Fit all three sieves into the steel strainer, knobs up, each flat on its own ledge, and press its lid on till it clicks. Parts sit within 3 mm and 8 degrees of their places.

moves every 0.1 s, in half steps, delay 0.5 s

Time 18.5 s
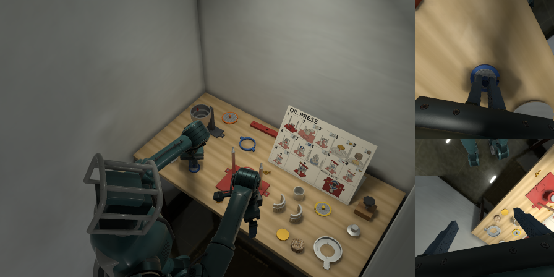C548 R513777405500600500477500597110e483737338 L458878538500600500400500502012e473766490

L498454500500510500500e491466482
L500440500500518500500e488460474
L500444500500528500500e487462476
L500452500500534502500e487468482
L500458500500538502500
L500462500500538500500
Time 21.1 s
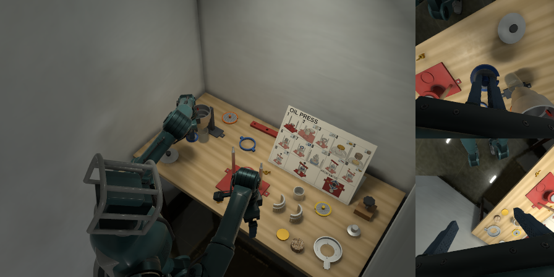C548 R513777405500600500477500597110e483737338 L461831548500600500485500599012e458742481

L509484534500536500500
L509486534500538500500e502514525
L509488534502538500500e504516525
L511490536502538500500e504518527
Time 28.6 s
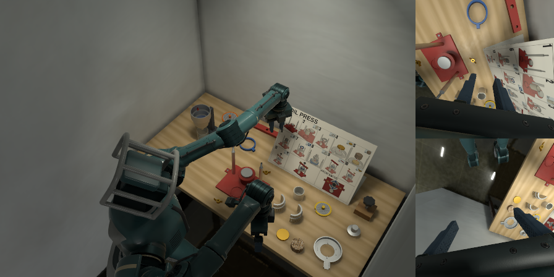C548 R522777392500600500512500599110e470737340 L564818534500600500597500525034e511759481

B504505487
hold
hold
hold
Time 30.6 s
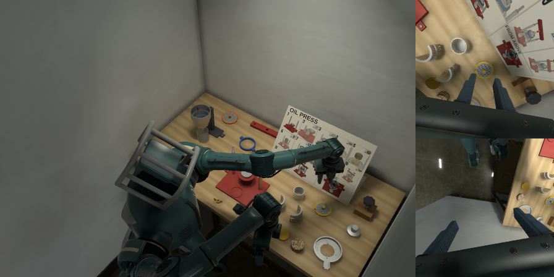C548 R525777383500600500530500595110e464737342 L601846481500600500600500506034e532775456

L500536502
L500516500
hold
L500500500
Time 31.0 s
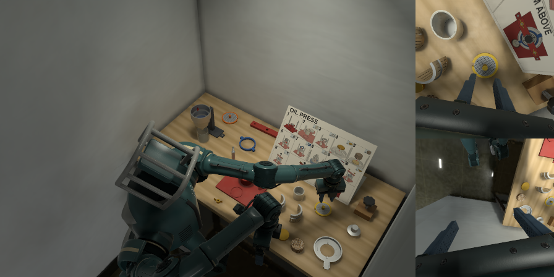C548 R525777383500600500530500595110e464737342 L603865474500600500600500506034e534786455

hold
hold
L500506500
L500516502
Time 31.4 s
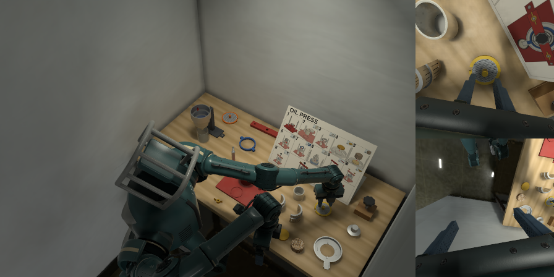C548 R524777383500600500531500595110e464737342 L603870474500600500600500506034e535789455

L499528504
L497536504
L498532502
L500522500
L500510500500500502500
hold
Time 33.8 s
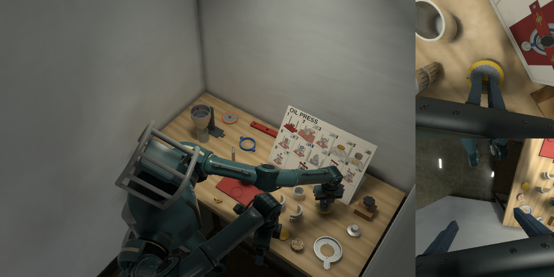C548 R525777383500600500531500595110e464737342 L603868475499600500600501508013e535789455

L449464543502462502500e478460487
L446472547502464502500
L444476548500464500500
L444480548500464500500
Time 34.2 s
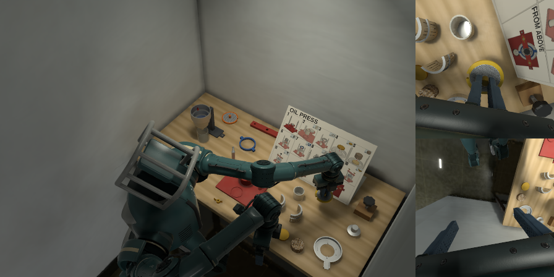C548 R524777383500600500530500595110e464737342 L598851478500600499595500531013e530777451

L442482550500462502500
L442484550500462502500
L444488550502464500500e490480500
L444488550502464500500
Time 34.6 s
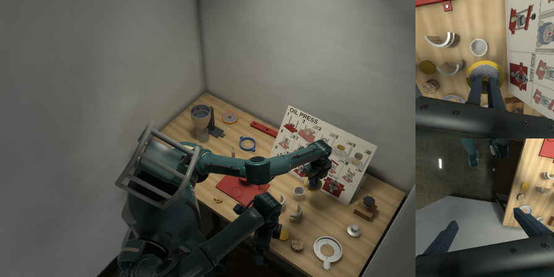C548 R525777383500600500531500595110e464737342 L587844488500600499583500556013e526769448

L442488550500462502500
L442488550500462502500
L442490550500464500500
L442490550500464500500e498484512
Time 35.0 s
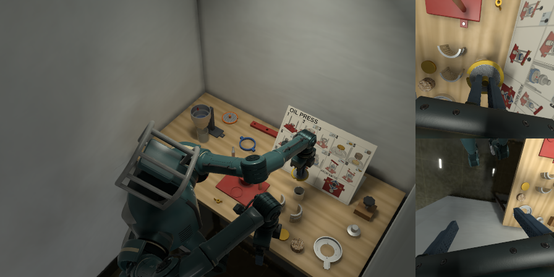C548 R525777383500600500530500595110e464737342 L574840498500600500564500576013e523765447

L442488550502462502500e502484516
L444488552502462502500
L442488552500462500500
L442488550500464500500
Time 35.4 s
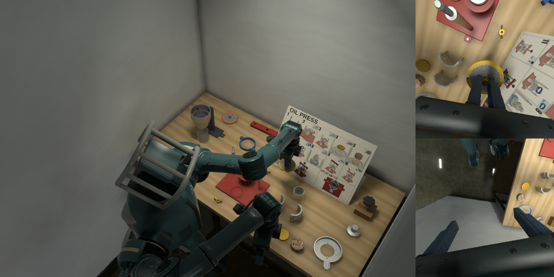C548 R525777383500600500530500595110e464737342 L561838509500600499541500591013e522762448

L442488550500464502500
L442488550500462502500
L442490550502462500500e507486533
L442490550502462500500
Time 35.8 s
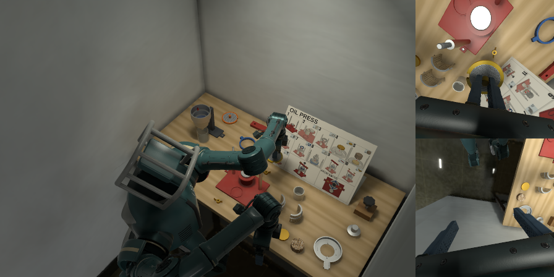C548 R525777383500600500531500595110e464737342 L549835520500600500513500599013e522759452

L442488550500464500500
L442488550500464500500
L442488552500462500500
L442488550500464502500
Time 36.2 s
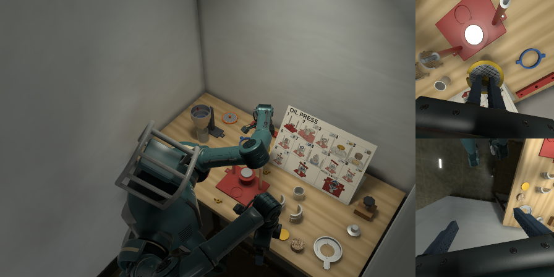C548 R525777383500600500531500595110e464737342 L536833530500600500485500599013e524756459

L442490550500464502500
L442488550502462500500e504492555
L442488550502462500500e502492557
L442488550500464502500e501496561
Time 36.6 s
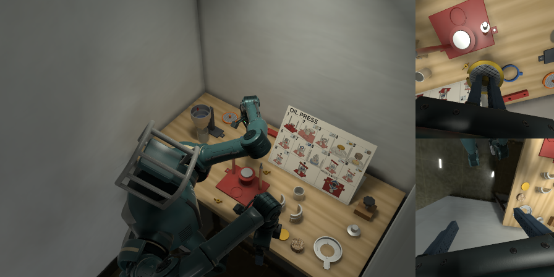C548 R524777383500600500531500595110e464737342 L523830541500600500458500591013e526754468

L442490550500464502500
L440490550500462500500
L440488550502462500500
L442488550502464500500
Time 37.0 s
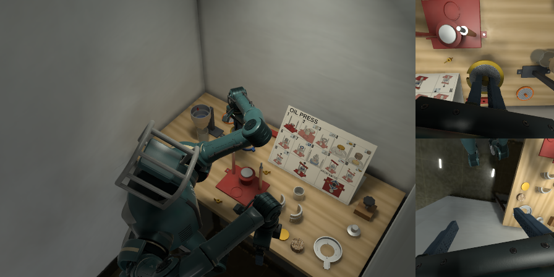C548 R524777383500600500530500595110e464737342 L510828551500600500435500576013e528753480

L442488550500464500500
L437488555500464500500
L430488560500466500500
L426488564500472500500e465500582
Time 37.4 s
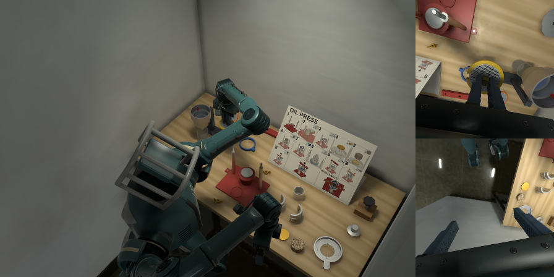C548 R524777383500600500530500595110e464737342 L497825562500600500416500555013e527753495

L428492562500482500500e460500579
L440502550502490500500e466504564
L456510536e475506545
L477512521
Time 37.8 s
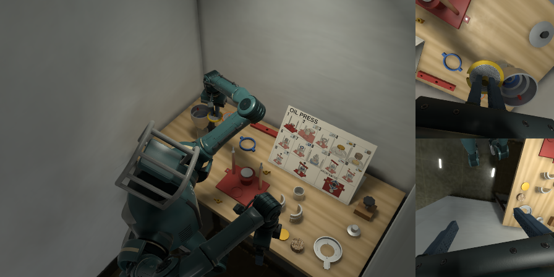C548 R525777383500600500530500595110e464737342 L484823573500600499405500531013e523754511

L493514507
hold
L500504500
L500500500
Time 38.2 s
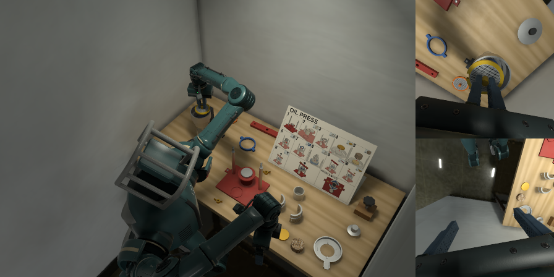C548 R524777384500600500530500595110e464737342 L470823584500600500402500522013e516754525

hold
hold
L500506498
L502514498498500500500
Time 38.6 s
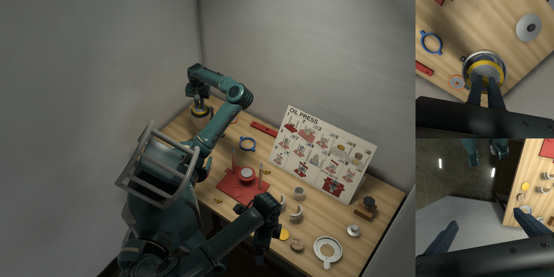C548 R524777383500600500531500595110e464737342 L469824585500600500402500522013e515755526

L502526498
L500536500
L500540500
L500536500
L500532500
L500528500
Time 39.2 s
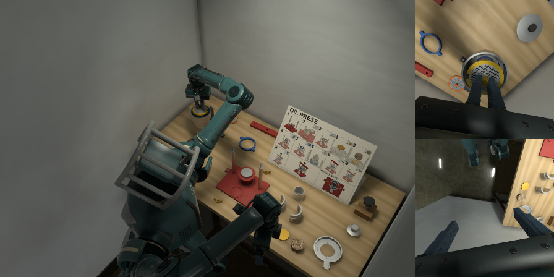C548 R524777383500600500531500595110e464737342 L470827585500600499402500522013e515756527

L500526500
L500524500
L500522500
L500516500
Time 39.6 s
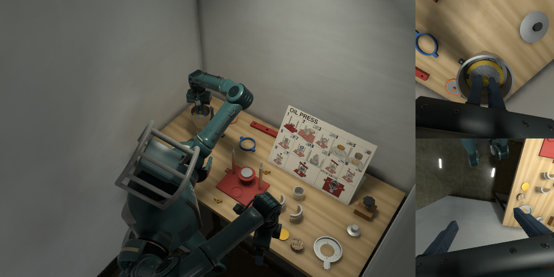C548 R524777383500600500530500595110e464737342 L470835585500600499402500522013e515758529

L500508500
hold
hold
L500502500500500500510
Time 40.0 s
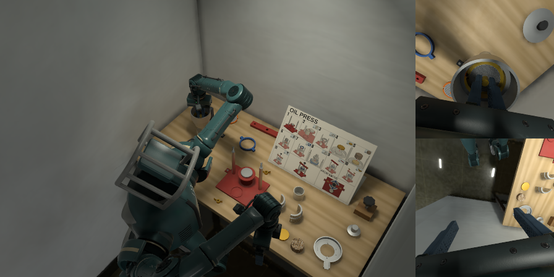C548 R524777383500600500530500595110e464737342 L470841585500600499402500522013e515760531

hold
hold
hold
L500492500
L500482500
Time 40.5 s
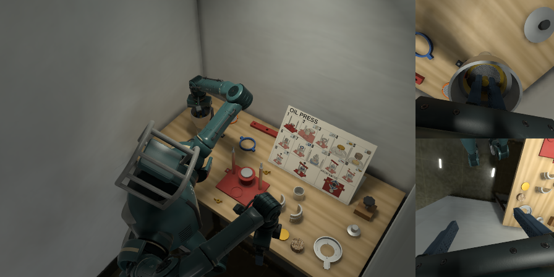C548 R524777383500600500531500595110e464737342 L470842585500600500402500522013e515760531

L500462500e498484488
L500438500
L511424510
L530428529
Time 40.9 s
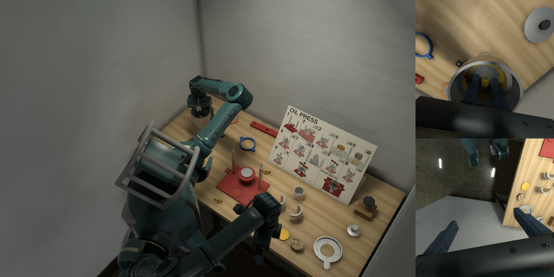C548 R524777383500600500531500595110e464737342 L470842585500600499402500522023e515760531

L551456550500502500511
L567494565
L574524572
L576540572e492534537
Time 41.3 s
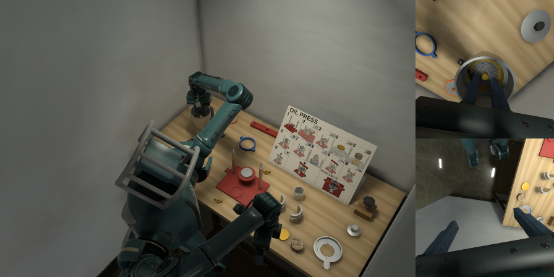C548 R524777383500600500531500595110e464737342 L470832585500600500402500522023e515757528

L574550570e488536541
L571556565
L565568562
L558580555
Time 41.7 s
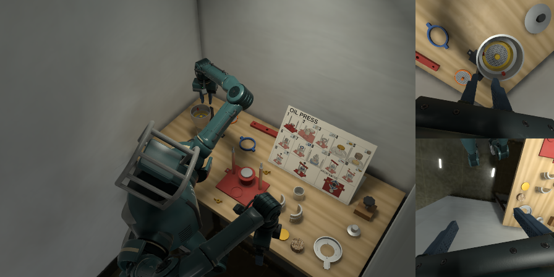C548 R524777383500600500531500595110e464737342 L481825596499600500403500523034e515761531

L546592545502502498500
L534602531
L519600519e482546528
L507592509e480534523
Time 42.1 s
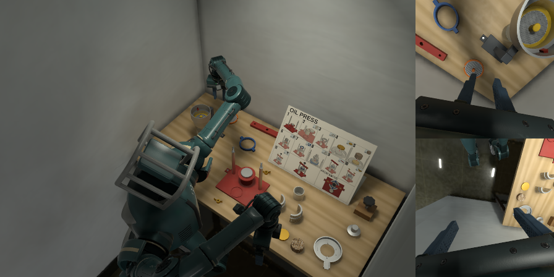C548 R524777383500600500530500595110e464737342 L497836611499600499403499523034e513770540

L502572502500500498500
L500550500
L500526500
L500510500
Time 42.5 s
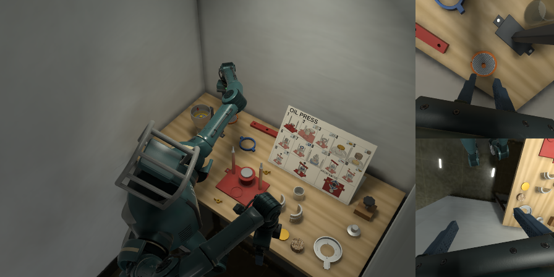C548 R525777383500600500530500595110e464737342 L505856620499600500403499524034e509783548

hold
hold
L498508500
L496516499
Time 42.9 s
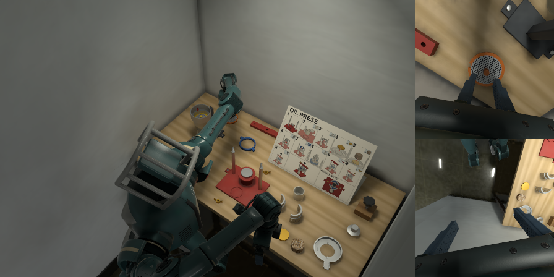C548 R525777383500600500530500595110e464737342 L506869620500600500403500524034e507787550

L494528499
L496536499502500498500
L498532500
L500520500
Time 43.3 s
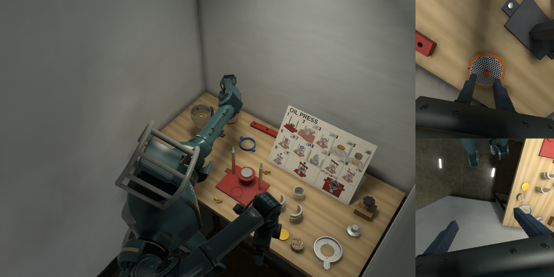C548 R524777383500600500531500595110e464737342 L506871620500600500403500524034e506788550

L500510500
hold
hold
L500500500500500500466
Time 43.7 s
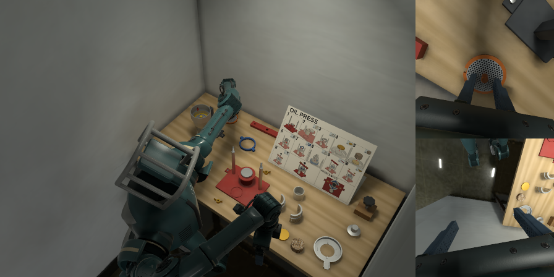C548 R524777383500600500530500595110e464737342 L505877620500600501403500524034e505790552

hold
hold
hold
hold
hold
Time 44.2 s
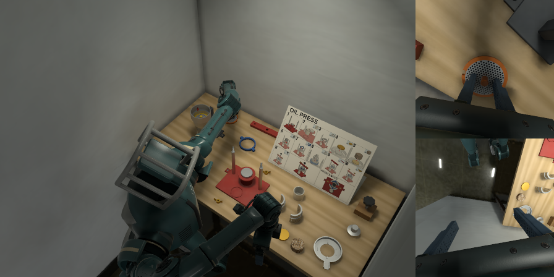C548 R524777383500600500530500595110e464737342 L505878620500600501403500524034e505791552

hold
hold
L500488500
L500472500500498500500
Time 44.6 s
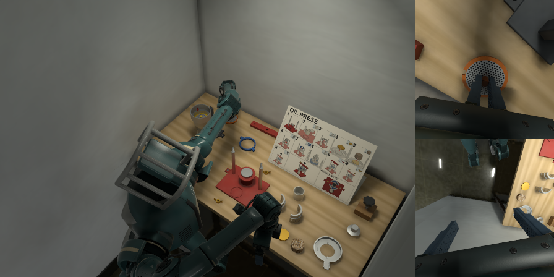C548 R524777383500600500531500595110e464737342 L505878620500600501403500524013e505791552

L500450500500492500500
L500436500500482500500
L500438498500472500500
L500446498498464502500
L500450500498462502500e505484493
L498454500500462500500e505480493
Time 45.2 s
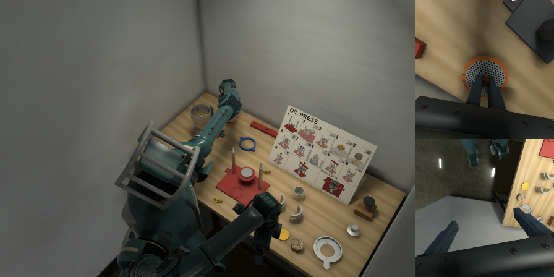C548 R525777383500600500531500595110e464737342 L505874620500600501403500523013e507788550

L498454498500462500500e505482493
L498454498500460500500
L496454497498460500500
L495454495498462500500
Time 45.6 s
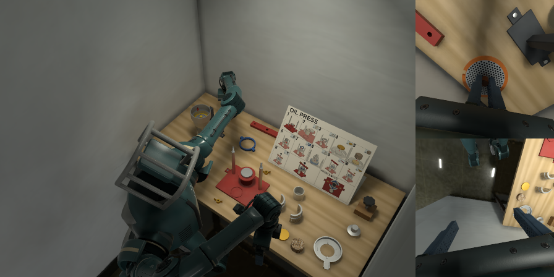C548 R525777383500600500531500595110e464737342 L505861620500600501400500500013e509784548

L493456495500462500500
L493456493500462500500
L491456491500462500500
L488456488500462500500
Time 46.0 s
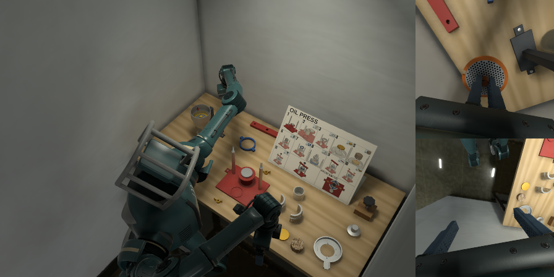C548 R525777383500600500531500595110e464737342 L504851620500600501404500472013e511780546

L486458486498462500500
L484460485498462500500e504480488
L482462483500462500500
L479464481500462500500
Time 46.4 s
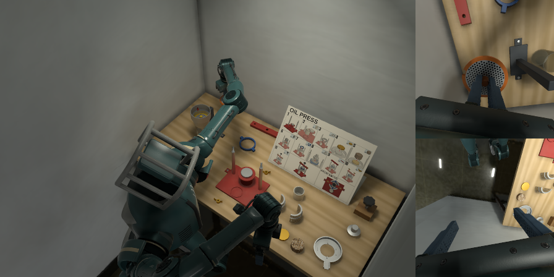C548 R525777383500600500531500595110e464737342 L503841619500600501416500445013e512778544

L477468478500462502500
L475470476498460502500
L472474473498460500500
L472476472500462500500
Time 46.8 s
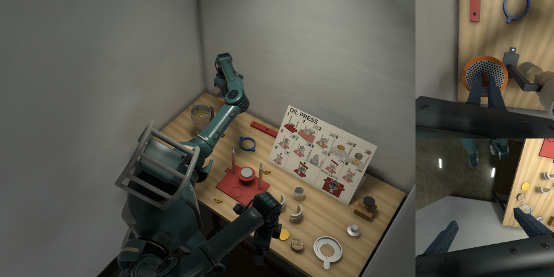C548 R524776384500600500530500595110e464737342 L500832616500600500435500424013e514773541

L470480471500462500500e509486483
L470484469498462500500
L466488469498462500500
L466490469500462500500
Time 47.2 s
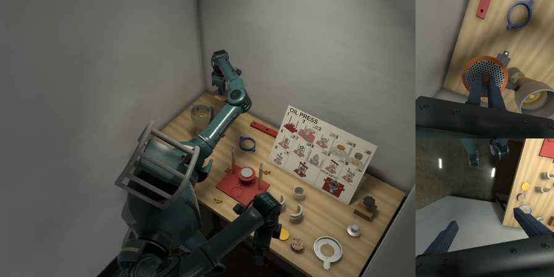C548 R525777383500600500531500595110e464737342 L495825611500600500461500408013e516771538

L466492469500462502500
L466496469500462502500
L466498469498462500500
L465500466498462500500
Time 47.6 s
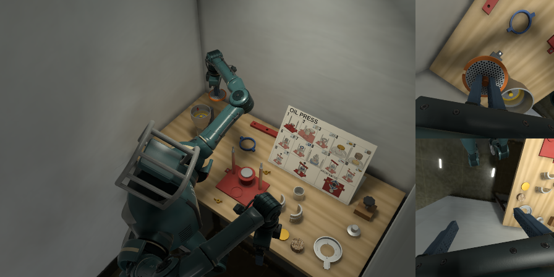C548 R524777383500600500531500595110e464737342 L488821604500600500489500401013e518769534

L461502462500464500500
L456504457500466500500e505498491
L456510457500478500500e503496494
L461516462498492500500e503498496
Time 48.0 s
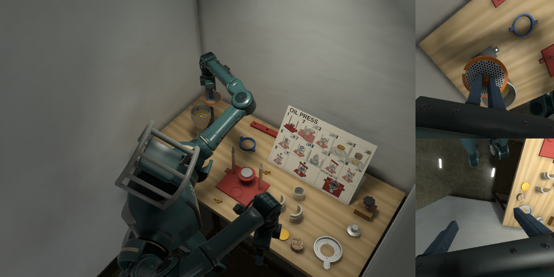C548 R525777383500600500531500595110e464737342 L481820597500600500517500402013e520770532

L475518476
L491516491500500502500
hold
L500502500
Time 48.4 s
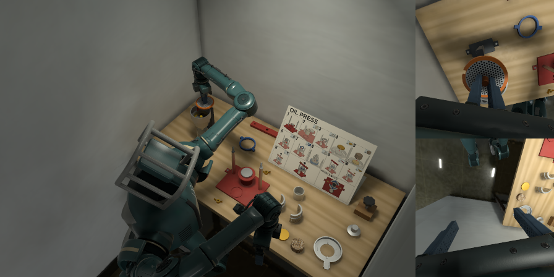C548 R525777383500600500531500595110e464737342 L473821588501600500542500409013e521770531

hold
hold
L502506500
L506514501
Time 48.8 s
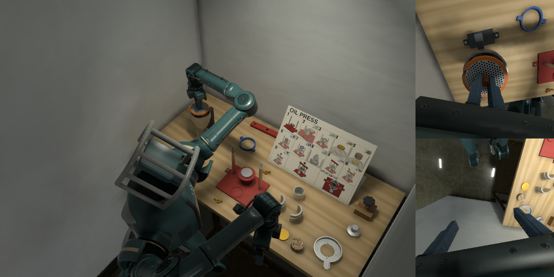C548 R524777383500600500530500595110e464737342 L468824584500600500544500410013e522770530

L504516503
L502516502
L500520500
L500524500
L500528500
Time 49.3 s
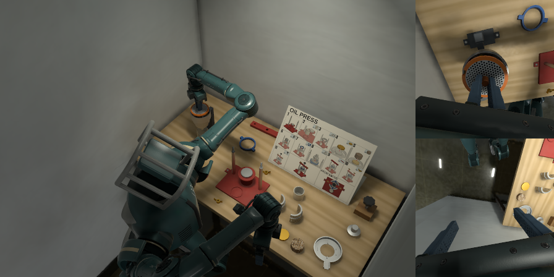C548 R524777383500600500531500595110e464737342 L469825584500600500544500410013e522771530

L500528500
L500522498
L500516500
L500510500
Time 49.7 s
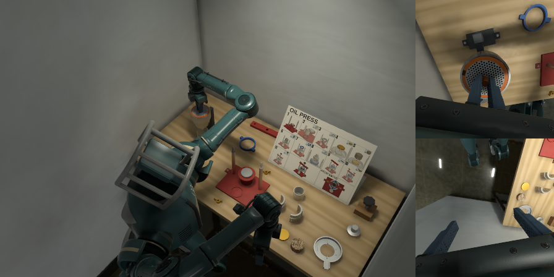C548 R524777383500600500531500595110e464737342 L469830584500600500544500410013e522772531

hold
hold
L500504500500498498511
hold
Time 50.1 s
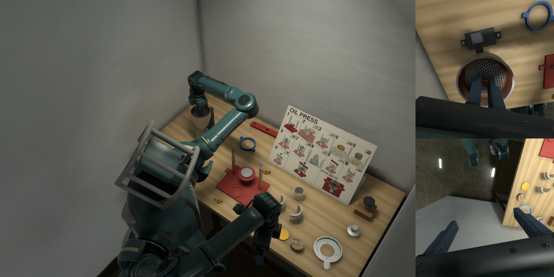C548 R525777383500600500531500595110e464737342 L469835584500600500544500410013e523773531

L500500500500500500500
hold
L500494500
L500484500
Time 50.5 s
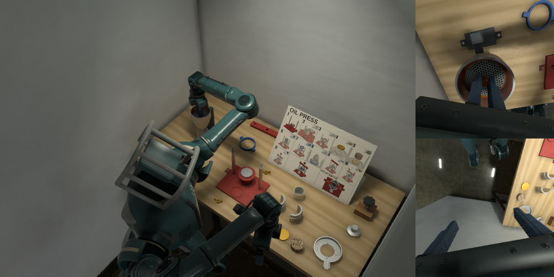C548 R525777383500600500531500595110e464737342 L469835584500600500544500410019e523773531

L498466500
L496448497
L478448487
L446464468
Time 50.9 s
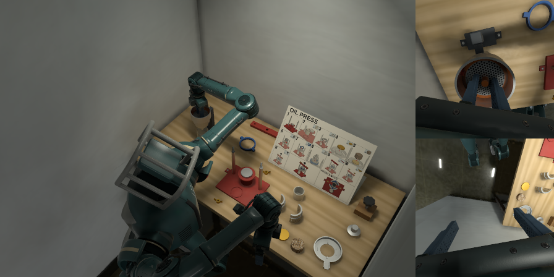C548 R525777383500600500531500595110e464737342 L469835584500600500544500410024e523773531

L424492454498500500522e476490523
L416516451
L416530451
L416538451500500500500
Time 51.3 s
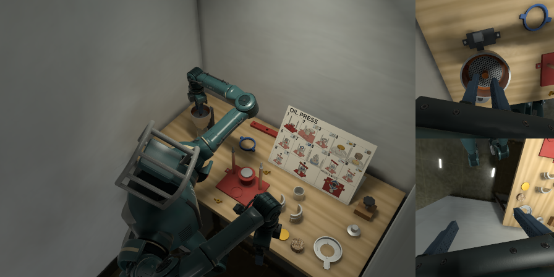C548 R525777383500600500531500595110e464737342 L467826583500600501544501410024e522771531

L422546454
L426554454
L430564457
L439572464
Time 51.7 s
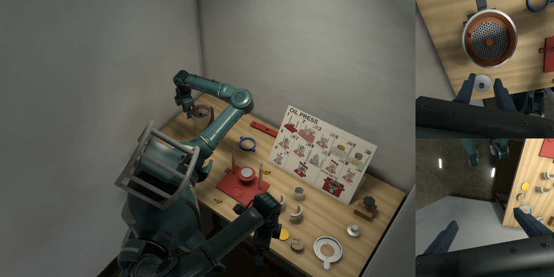C548 R524777383500600500530500595110e464737342 L450827572500600500544500410045e516770537

L452582472500502500500
L467590479
L480588487
L491580495
